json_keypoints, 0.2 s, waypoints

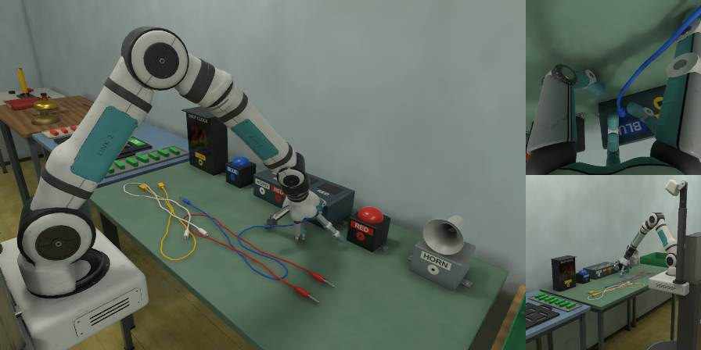R 664 -122 25, 47 9 -88, 81 35 47, 43, tips 0 -32 132, 113 -37 129, 17 24 132, -16 22 129, -112 -36 130. Base. Camera -67 -646 582, 65 64 -41, 70 -71 2
{"arm": {"points": [608.2, -132.7, 130.2, 638.5, -132.7, 9.9, 689.6, -110.4, 39.3], "thumb": [0.0, -31.6, 132.3], "index": [112.6, -36.6, 129.4], "middle": [17.4, 24.4, 132.2], "ring": [-16.1, 21.7, 129.4], "little": [-112.0, -36.4, 130.0]}, "base": [0.0, 0.0, 0.000]}

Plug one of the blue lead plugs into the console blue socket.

{"arm": {"points": [611.9, -133.7, 134.9, 636.4, -135.4, 12.2, 694.6, -109.6, 44.2], "thumb": [0.0, -31.1, 132.4], "index": [113.3, -36.9, 128.6], "middle": [17.7, 24.8, 132.3], "ring": [-23.7, 33.2, 133.2], "little": [-113.5, -37.2, 128.5]}, "base": [0.0, -0.1, 0.000]}
